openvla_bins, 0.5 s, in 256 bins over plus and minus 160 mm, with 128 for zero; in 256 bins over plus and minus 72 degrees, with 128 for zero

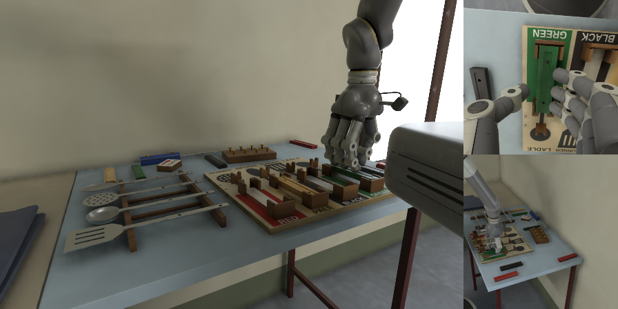R 297 10 636, 2 96 26, -89 13 -43, 32, tips 0 -29 176, 30 27 178, 0 26 178, -30 26 178. Camera 248, -2 -97 -26

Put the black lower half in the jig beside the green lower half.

185 111 188 128 129 128 60 128 128 128 128 129 128 128 129 128 128 129 128
